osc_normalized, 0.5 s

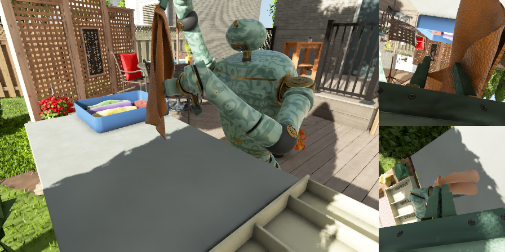R 560 -32 1309, 50 21 -84, -14 -94 -32, 4. L 550 -11 1037, -18 -89 -41, 98 -20 1, 40. Base. Camera 975 620 1232, -58 -72 -39, -78 62 1

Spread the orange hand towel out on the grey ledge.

[0.000, 0.000, 0.000, 0.000, 0.000, 0.000, 0.95, 0.000, 0.000, 0.000, 0.000, 0.000, 0.000, 0.28, 0.000, 0.000, 0.000]
